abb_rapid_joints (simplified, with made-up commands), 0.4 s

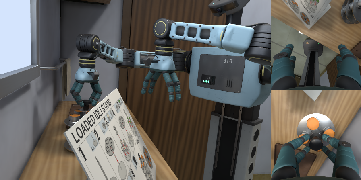R joints 86 43 -74 72 -97 102 -143, 569 -286 184, 0 0 -100, 99 -15 0, 30, tips 19 -23 131, 19 23 131, -19 23 131, -19 -23 131. L joints 104 6 -85 87 -76 97 -8, 408 -58 246, 0 0 -100, 0 -100 0, 112, tips 19 66 131, 19 -66 131, -19 -66 131, -19 66 131. Torso joints 667. Base. Camera 1002 455 386, -67 -72 -17, -74 67 7
T_ROB_R: MoveAbsJ [86.0,42.7,-74.0,72.3,-97.1,101.8,-143.2], v10, fine, tool0;
T_ROB_R: g_MoveTo 30.0;
T_ROB_R: Set_thumb [19.0,-23.1,131.1];
T_ROB_R: Set_index [18.6,23.1,131.1];
T_ROB_R: Set_middle [-18.6,23.2,131.0];
T_ROB_R: Set_ring [-18.6,-23.4,131.4];
T_ROB_L: MoveAbsJ [104.4,6.2,-85.5,87.0,-76.0,96.7,-7.8], v10, fine, tool0;
T_ROB_L: g_MoveTo 111.7;
T_ROB_L: Set_thumb [18.6,66.1,131.0];
T_ROB_L: Set_index [18.6,-66.1,131.1];
T_ROB_L: Set_middle [-18.6,-66.1,131.1];
T_ROB_L: Set_ring [-18.6,66.1,131.0];
Set_torso [666.7];
Set_base [0.0,0.0,0.0];

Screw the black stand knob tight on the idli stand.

T_ROB_R: MoveAbsJ [86.4,42.8,-74.6,72.2,-96.7,101.5,-166.2], v10, fine, tool0;
T_ROB_R: g_MoveTo 29.9;
T_ROB_R: Set_thumb [18.3,-23.7,130.6];
T_ROB_R: Set_index [18.6,23.6,131.4];
T_ROB_R: Set_middle [-18.6,22.9,130.9];
T_ROB_R: Set_ring [-18.6,-23.9,130.6];
Set_base [0.0,0.1,0.0];
